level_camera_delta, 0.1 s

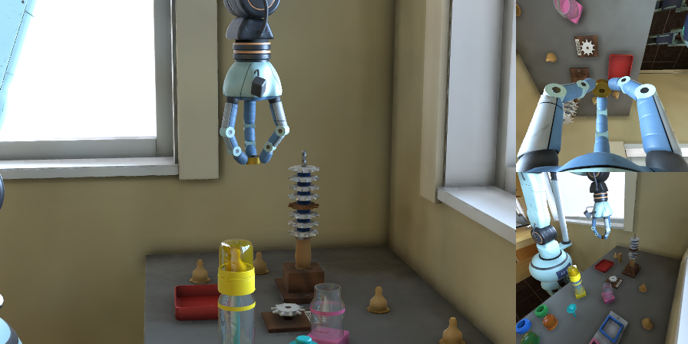R -9 198 1277, 0 100 0, -92 0 40, 23, tips 0 -20 146, 17 9 146, -17 10 147. Camera 1261, 0 18 98, 100 0 0

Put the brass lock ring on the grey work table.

R475522462500525500485t500510495i487493493m515493492
